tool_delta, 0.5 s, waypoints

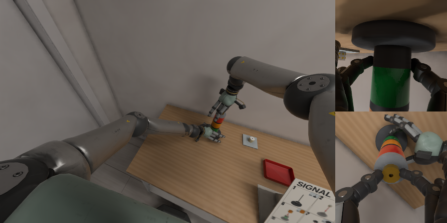R 319 546 497, 0 100 1, -84 1 -54, 22, tips 0 -21 144, 23 78 145, 0 19 146, -23 78 145. L 314 735 494, 73 55 40, -47 0 88, 50, tips 0 36 145, 23 -81 144, 0 -32 146, -23 -78 145. Base. Camera 777, 0 74 67, 100 0 0

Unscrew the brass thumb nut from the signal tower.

R501500498500501372486t500530484i500500500m500455471r500500500 L500499499501499500485t500464487i500500500m500548475r500500500 B500500500
